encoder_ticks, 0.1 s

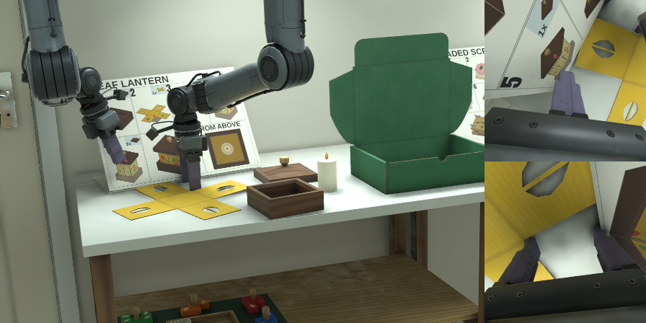R joints -1 5 -41 84 -15 -79 129, 307 -15 12, 0 0 -100, 95 30 0, 77. L joints -25 -10 13 112 -55 -71 171, 292 160 88, 18 -28 -94, -74 -67 5, 0. Torso joints 596. Base. Camera -1473 -186 481, 97 2 -23, 1 -100 -6
2034,2105,1581,2998,1873,1150,3514,77,1758,1937,2194,3318,1423,1243,3988,0,596,0,0,2048

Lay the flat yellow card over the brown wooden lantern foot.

2034,2105,1579,2997,1873,1152,3515,80,1757,1936,2194,3319,1423,1243,3989,0,596,0,0,2048
